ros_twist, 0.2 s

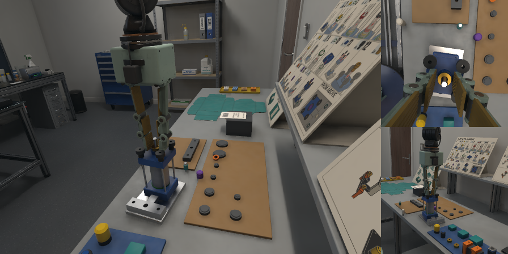R 645 147 979, 0 0 -100, 90 -45 0, 33. Camera 707 -368 1248, 6 91 -42, 99 -9 -5

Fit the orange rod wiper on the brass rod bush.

twist: {linear: {x: 0.000, y: 0.001, z: 0.104}, angular: {x: 0.00, y: 0.00, z: 0.00}}
gripper: {position: 0.033}
